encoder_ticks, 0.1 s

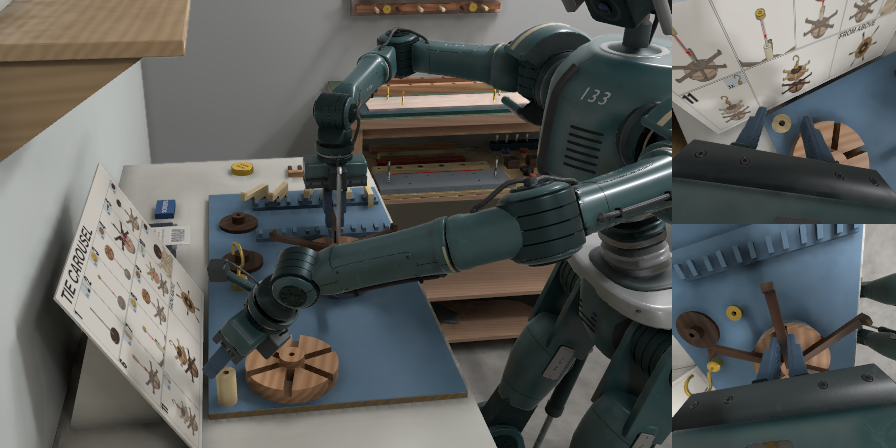R joints 87 54 -94 108 -93 82 150, 440 -229 105, 1 3 -100, -99 10 0, 11. L joints 92 24 -118 56 -57 34 -26, 686 132 87, 43 -41 -80, -70 -72 -1, 48. Torso joints 444. Base. Camera 759 1068 756, -22 -87 -44, -97 24 1
3034,2657,973,3274,986,2983,3760,11,3092,2317,705,2690,1401,2433,1755,48,444,0,0,2048

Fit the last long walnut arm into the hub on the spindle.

3028,2653,971,3270,980,2977,3766,0,3092,2317,705,2690,1401,2433,1755,48,444,0,0,2048
